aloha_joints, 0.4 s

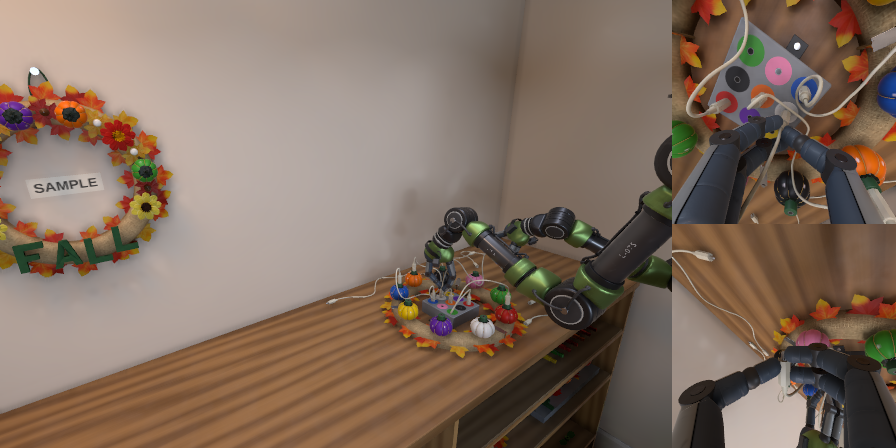R joints -33 4 114 -36 -59 -116, 575 35 132, 50 32 -81, -85 38 -37, 4, tips 0 -11 128, 12 9 130, -12 11 130. L joints 4 17 101 -11 -86 -154, 594 260 83, -6 -12 -99, 86 50 -12, 0, tips 0 4 144, 12 -10 147, -12 -1 143. Torso joints 612. Base. Camera -89 1071 630, 81 -50 -31, -53 -85 -3
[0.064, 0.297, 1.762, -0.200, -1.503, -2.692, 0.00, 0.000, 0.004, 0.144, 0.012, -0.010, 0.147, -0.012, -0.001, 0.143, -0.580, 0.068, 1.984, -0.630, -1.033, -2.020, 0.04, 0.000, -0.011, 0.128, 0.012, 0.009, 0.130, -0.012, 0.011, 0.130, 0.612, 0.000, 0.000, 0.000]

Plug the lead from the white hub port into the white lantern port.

[0.066, 0.286, 1.743, -0.199, -1.473, -2.689, 0.00, 0.000, -0.006, 0.139, 0.012, 0.001, 0.142, -0.012, 0.000, 0.142, -0.579, 0.069, 1.982, -0.630, -1.033, -2.020, 0.00, 0.000, -0.003, 0.123, 0.012, 0.003, 0.127, -0.012, 0.002, 0.125, 0.612, 0.000, 0.000, 0.000]
